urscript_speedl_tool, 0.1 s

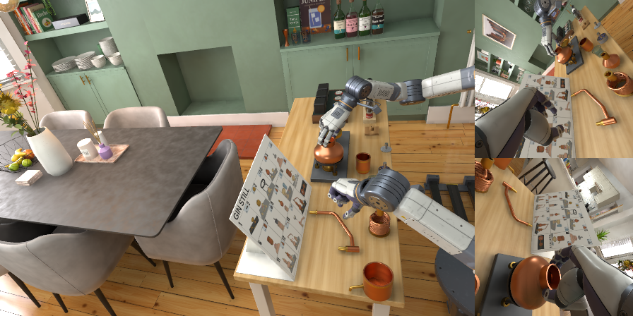R 204 737 1048, -29 94 20, -74 -9 -67, 47, tips 15 16 124, 24 77 125, 6 78 125, -10 43 56, -22 42 51. L 154 687 635, -33 94 10, 10 14 -99, 14, tips 15 -26 124, 16 -67 126, 6 -44 74, -10 -40 66, -21 -39 59. Base. Camera 899, -13 58 81, 98 21 0

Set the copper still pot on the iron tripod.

speedl(in_tool([0.000, 0.000, 0.000, 0.00, 0.00, 0.00]), a=5) # right
rq_move(136) # right
set_thumb([-0.005, -0.106, 0.015]) # right
set_index([0.005, 0.056, 0.005]) # right
set_middle([0.000, 0.056, 0.006]) # right
set_ring([0.000, 0.000, 0.000]) # right
set_little([0.000, 0.000, 0.000]) # right
speedl(in_tool([0.000, 0.000, 0.000, 0.00, 0.00, 0.00]), a=5) # left
rq_move(217) # left
set_thumb([0.000, 0.000, 0.000]) # left
set_index([0.000, 0.000, 0.000]) # left
set_middle([0.000, 0.000, 0.000]) # left
set_ring([0.000, 0.000, 0.000]) # left
set_little([0.000, 0.000, 0.000]) # left
set_base([0.000, 0.000, 0.00])
